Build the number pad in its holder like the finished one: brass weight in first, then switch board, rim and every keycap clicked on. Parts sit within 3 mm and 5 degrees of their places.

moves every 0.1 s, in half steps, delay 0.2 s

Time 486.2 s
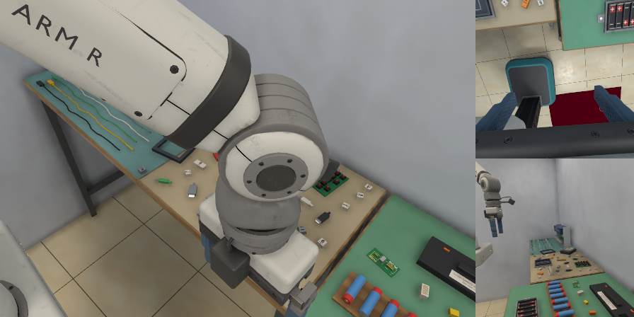C544 R508598293500600500572499431110e431488288

hold
B500500503
B500500513
B500500527
B500500543
R499500501 B500500559
R500500503 B500500573
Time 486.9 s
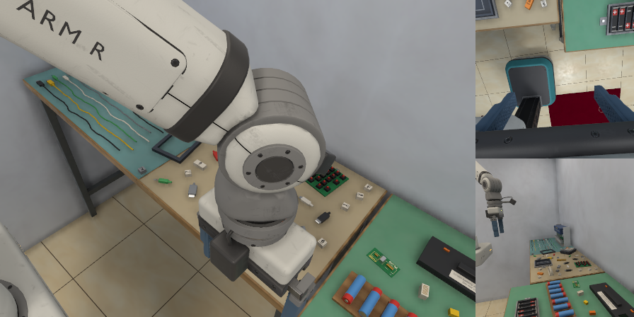C544 R507597298500600500576499435110e430488290

R500500503 B500500586
B500501596
R499500501 B500501604
B501502608
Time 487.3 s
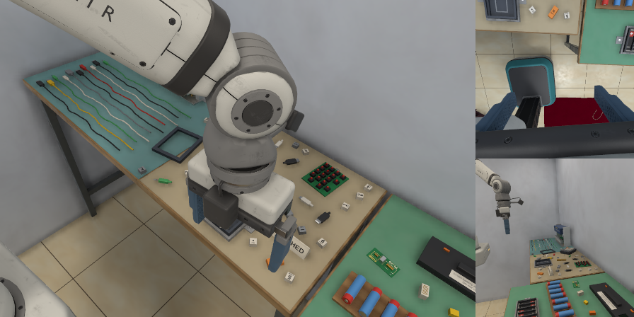C544 R502598317500600500586499450110e428488294

B501502608
B500501605
B499502601
B501504592
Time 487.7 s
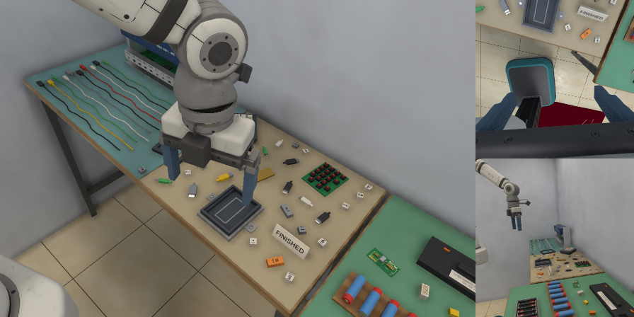C544 R492598336501600500595499468110e424488299

B501504582
B498502568
B499504551
R499500501 B499505535
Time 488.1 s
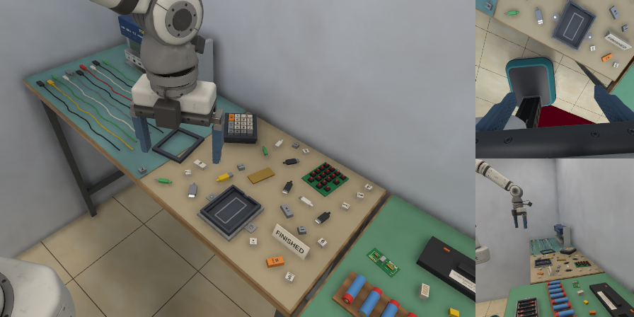C544 R481598351501600500599499486110e420488303

R499500501 B501505522
B507505514
R503500500 B517505507
B527504499
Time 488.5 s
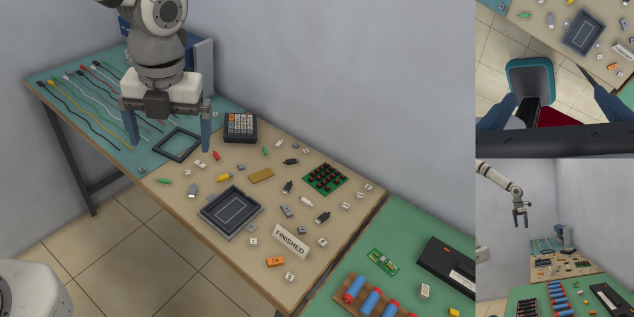C544 R476597356500600500600500492110e418488304

B536503491
B543502486
B546501485
B548501485
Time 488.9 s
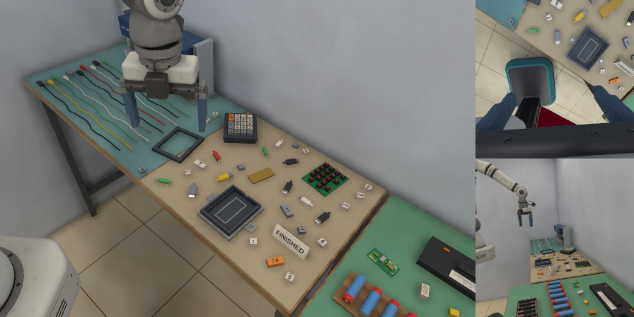C544 R474597372501600500600499495110e418488319

B548500484
B545500484
B539499484
B532499484
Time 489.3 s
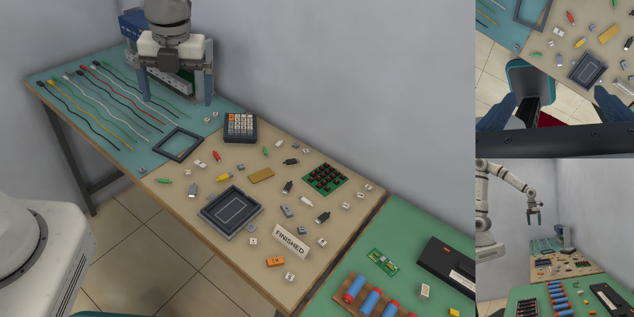C544 R475598393501600500600499495110e419488338

B524499484
B513499484
hold
hold
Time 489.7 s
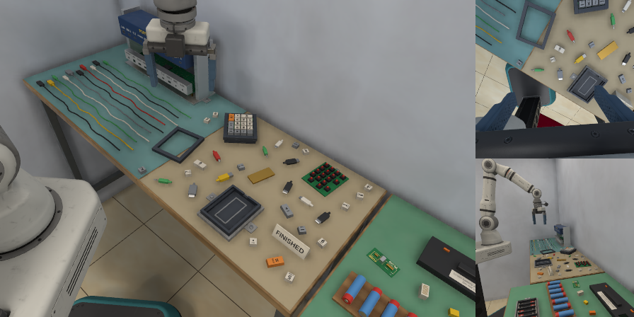C544 R477598402501600500600499493110e419488349

hold
hold
hold
hold
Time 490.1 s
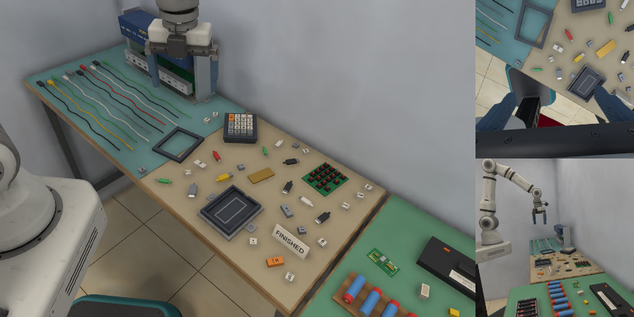C544 R477598401501600500600499492110e419488348

hold
hold
R500500500
hold
R506510500500502500460 B500500500
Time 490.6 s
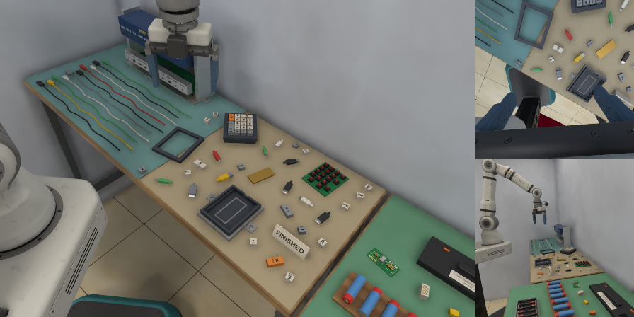C544 R477598401501600500600499492110e419488348

R518526502500502500460
R538550502500510500460
R555574502500524500460
R566590503500538500460
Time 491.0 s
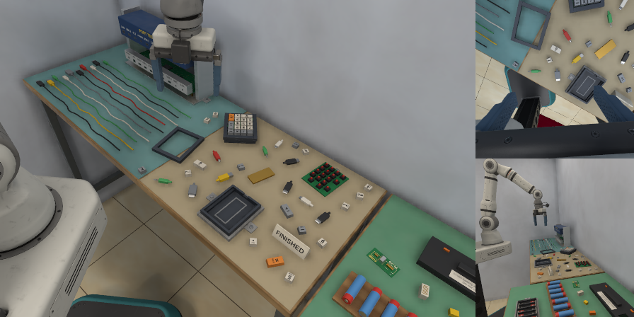C544 R483605401500600500599500487095e424490352

R571598504500548500460
R572600503500554500464
R574598501500556500500
R575598503500556500500
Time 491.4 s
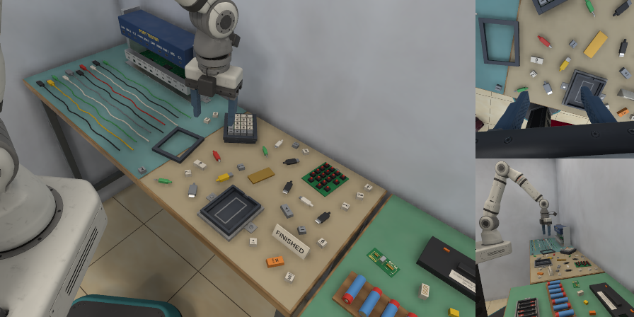C544 R496624402500600500590500457063e444498364

R575596503500556497500
R575594503500552497500
R573590504500546500500
R566576503500534500500
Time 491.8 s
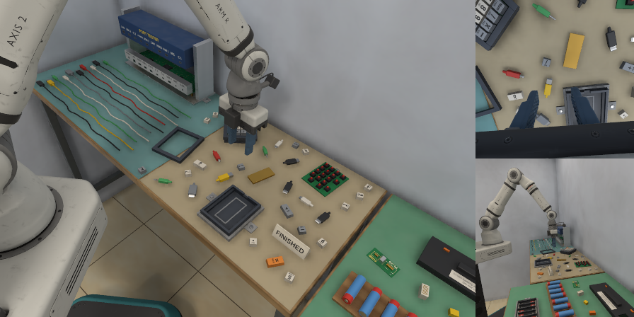C544 R514647402500600500563500422045e463513372

R551552504500520497500
R530528502500510497500
R511510500
R503502500
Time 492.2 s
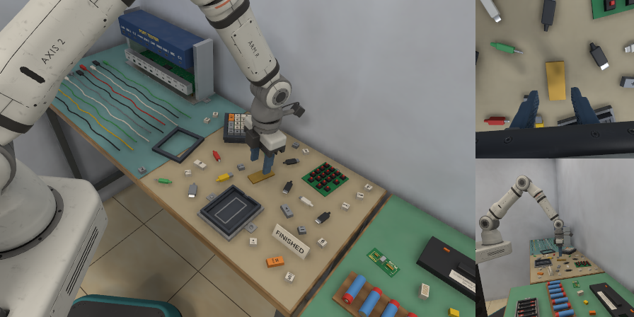C544 R524657403500600500551500414045e474524375

hold
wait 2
R500516500
R500532500
R500536500500498500500
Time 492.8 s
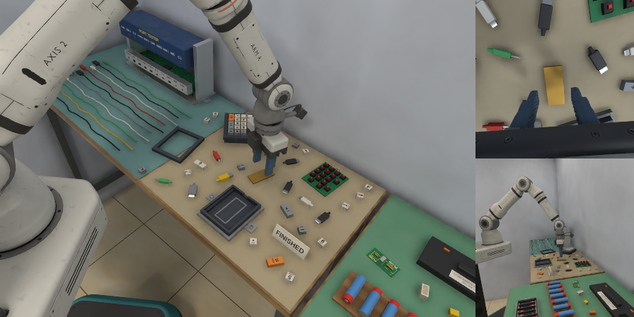C544 R524657403500600500551500414045e475525376

R500528500
R500516500
hold
R500502500
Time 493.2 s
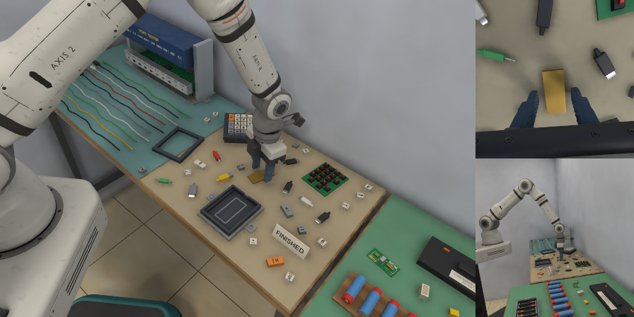C544 R524664403500600500552500415045e477529377

R500500500500500500479
hold
hold
hold
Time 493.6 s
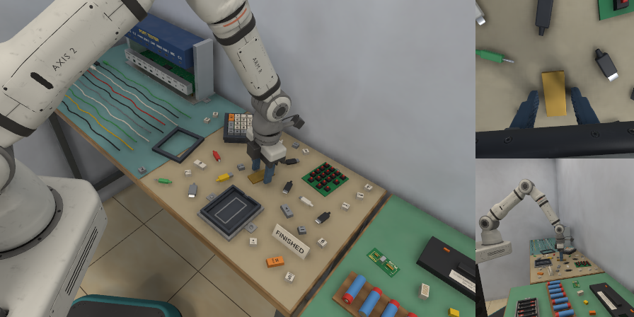C544 R524665403500600500552500415038e478530377

hold
hold
R499500499500500500492
hold
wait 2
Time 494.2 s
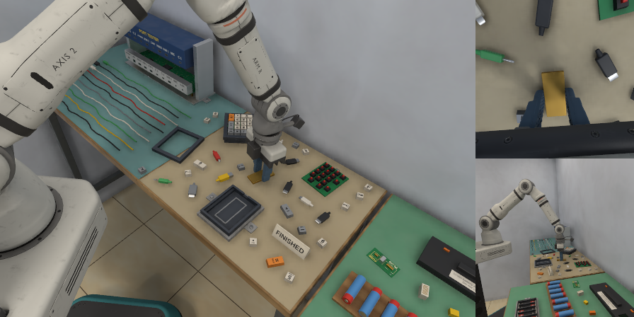C544 R524665403500600500552500415029e478530377

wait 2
R500478500
R496456493500498500500
R481442469500490500500
R464446440500484500500
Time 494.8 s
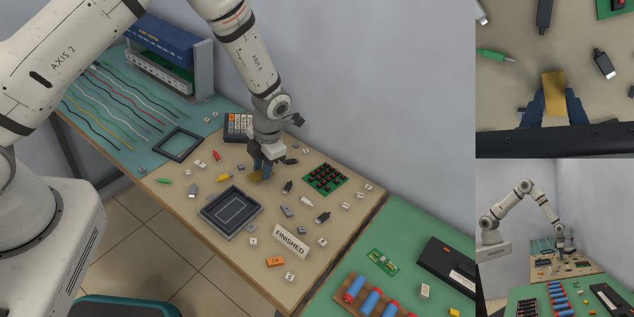C544 R523660402500600500553500415029e476526376

R451464420500478500500
R445488411500474500500
R444506410500474500500
R446516416499478501500
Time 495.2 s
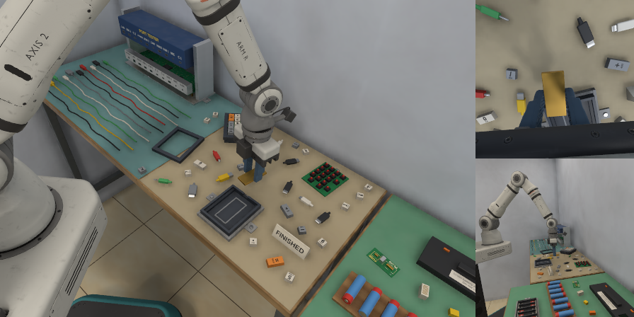C544 R513653387501600500565500424029e469515366

R459522434499484501500
R474522458
R488514479500498500500
hold
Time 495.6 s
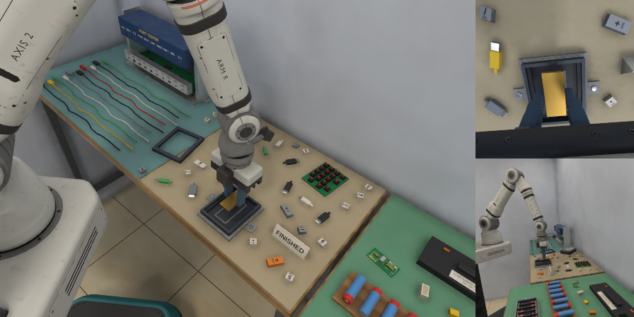C544 R504657372500600500574500433029e470513360

hold
hold
R501514501496498493500
R501524501495498489500
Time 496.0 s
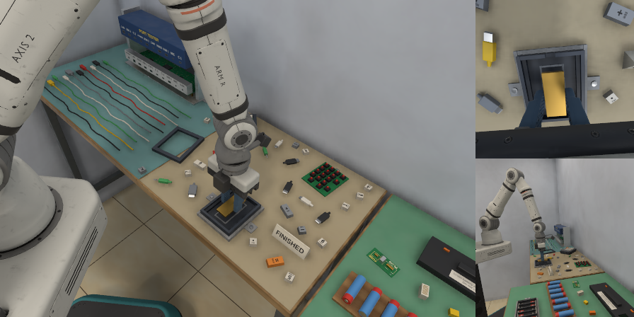C544 R504658372500600500574500433029e470513360

R501522504497500491500
R501512501499500496500
R496506499
R492502497
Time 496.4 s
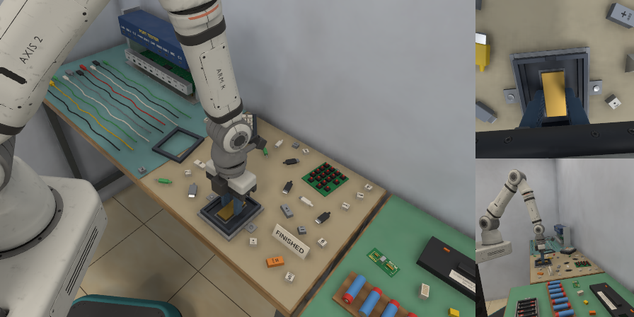C544 R504662372506600498574494433029e472516363

R494502497501500507500
R497504497505500514500
R499504499505500511500
R497504500503500506500
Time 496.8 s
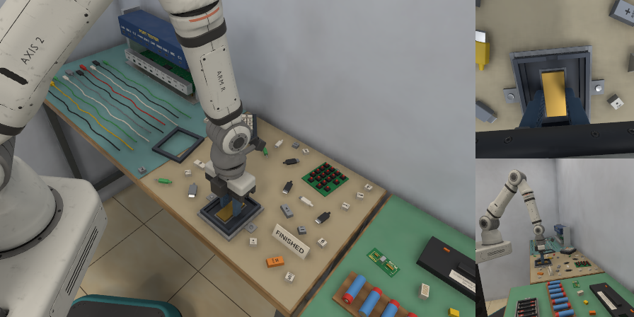C544 R504663372502600499575498433029e473517362

hold
R497502500500500503500
hold
hold
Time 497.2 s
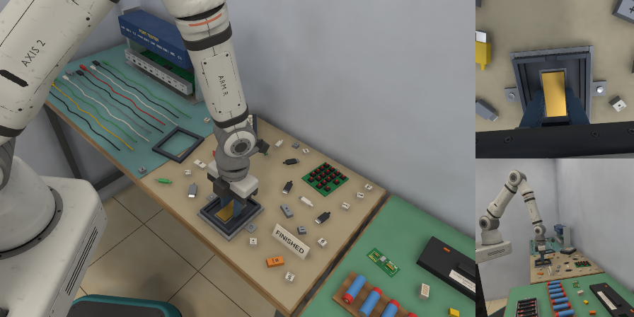C544 R504663372499600500575501433029e474517361

hold
R499500499500500503510
R499500499500500503507
hold
hold
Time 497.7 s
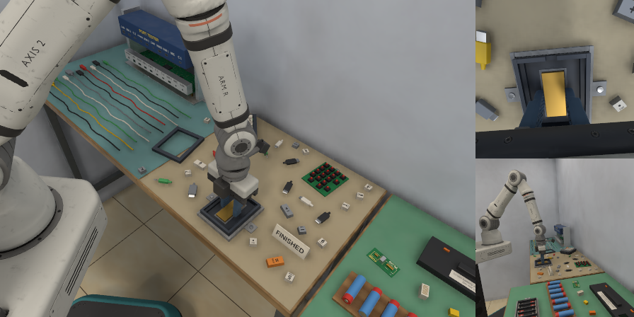C544 R503663372499600501575501433032e474517361

R500496500
R500480500499500499500
R504460501497500497533
R528444515
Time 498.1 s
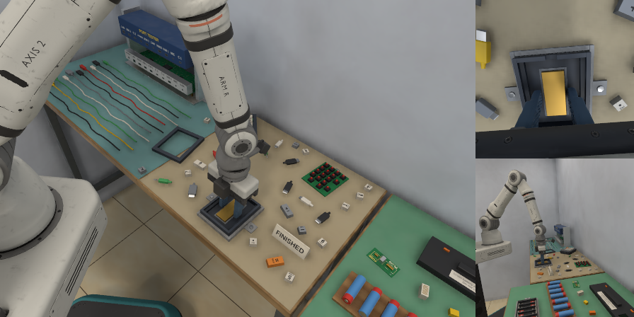C544 R503662372498600500574502433036e473516361

R555440528500504500500
R581458541
R597480549500506500500
R602494551500508500500
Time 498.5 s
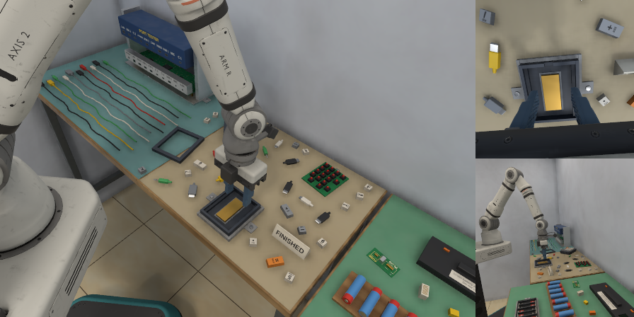C544 R511651375500600499573500432054e469512360

R604500553501508499500
R602502551501506499500
R602504551501506499500
R605506551501508499500
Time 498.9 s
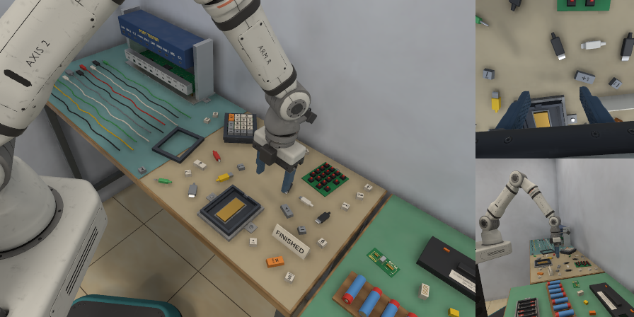C544 R536649388499600500570500428069e478523365

R602510551501506499500
R598516550500506500500
R591522546
R569522534500502497500
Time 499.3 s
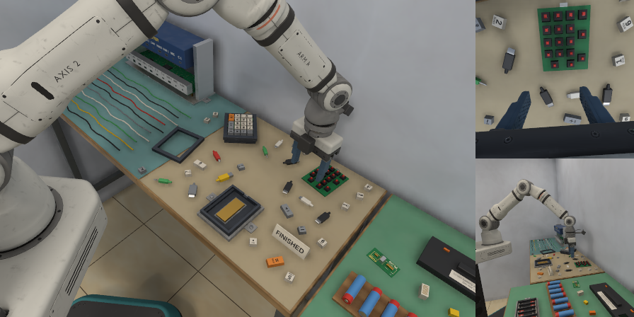C544 R556651397499600500566500425069e488540370

R543520522
R521510510
hold
hold
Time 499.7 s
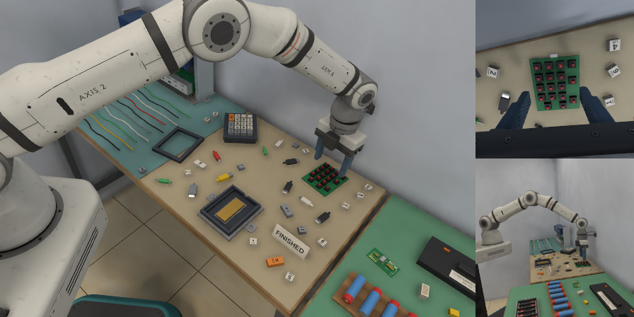C544 R569655403500600500565500424069e493553373

hold
R500500500
R500504500
R499516499
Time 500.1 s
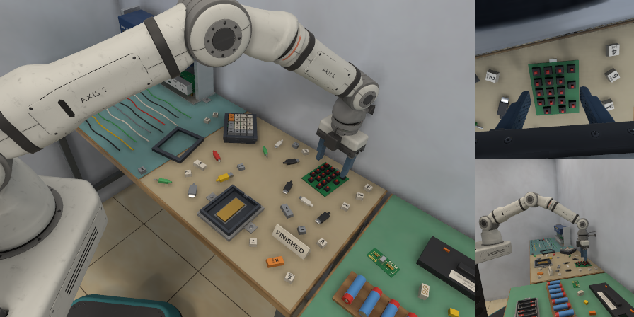C544 R569655404500600500565500424069e493553373

R497528497
R499532496
R500528497
R500516500
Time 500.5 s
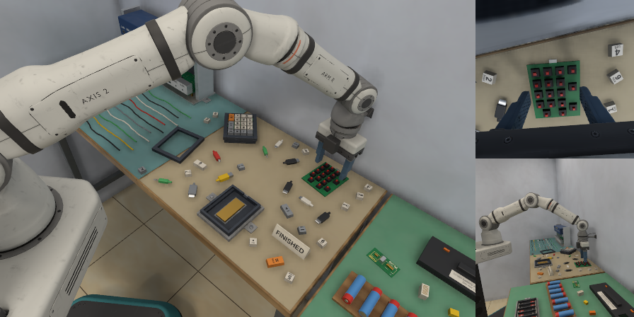C544 R569660403500600500565500424069e494555373

hold
R500500500
R500500500500502500486
hold
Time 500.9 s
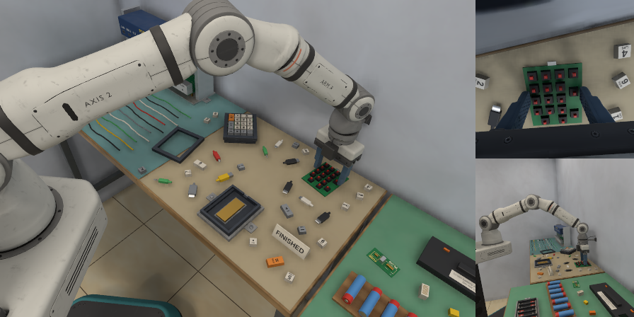C544 R569662403500600500565500424069e494557373

hold
hold
hold
R499500499500498500492
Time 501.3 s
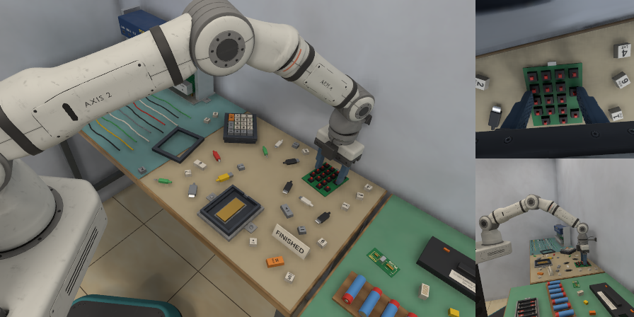C544 R569663403500600500564500424061e495557373

hold
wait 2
R500480500
R494458497
R469442485
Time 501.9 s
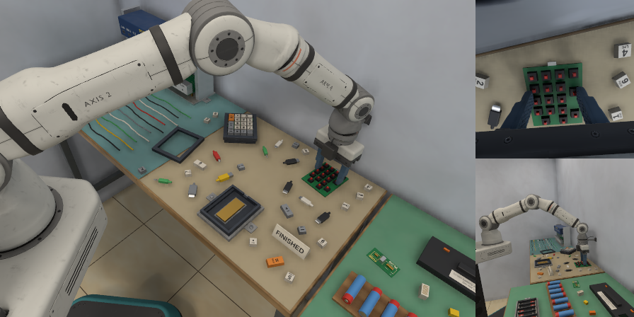C544 R569662403500600500565500424061e494556373

R440442472500498500500
R419458462500494500500
R409480454500494503500
R405494453500494503500
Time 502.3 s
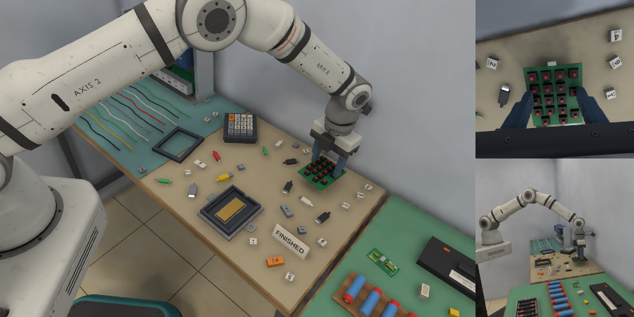C544 R557651398501600500567499425061e487538370

R403496454500494500500
R402498453500494500500
R403502454499494501500
R405506453499494501500
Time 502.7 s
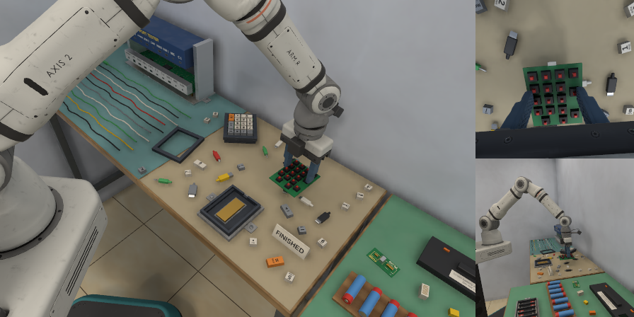C544 R537650388501600501570500428061e478523365

R405508453499494501500
R406514454499494501500
R413520459499494501500
R433522468
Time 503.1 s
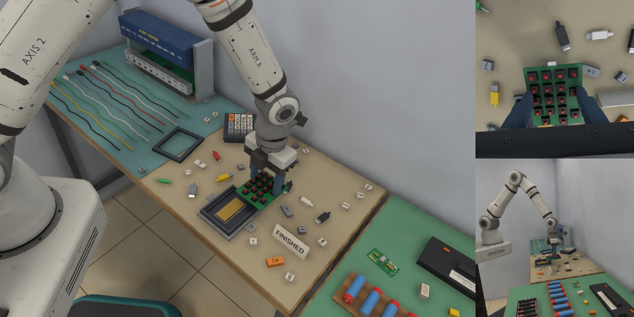C544 R516652378500600500573500432061e470514361

R455520479
R478512488
hold
R500500500
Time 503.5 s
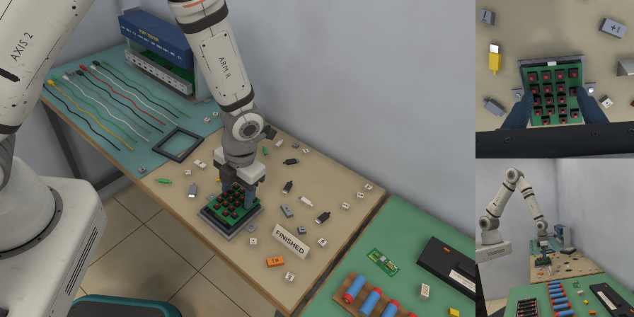C544 R505656373500600500574500433061e469513361

hold
R501500501503500500500
R500500503506500500500
R500502503507500502500
